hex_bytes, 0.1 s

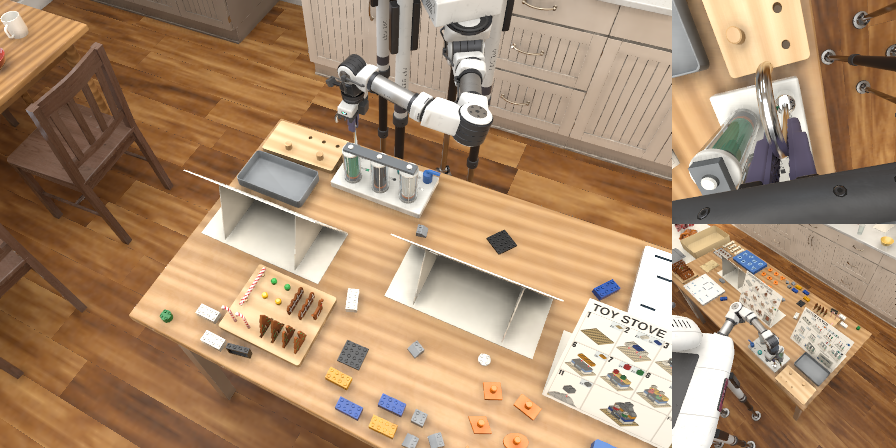R -42 1240 1211, -4 100 2, 46 0 89, 9. Base. Camera 2249, -6 82 56, 100 8 0

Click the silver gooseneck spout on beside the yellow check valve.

7FE800830800800800FFF800800800
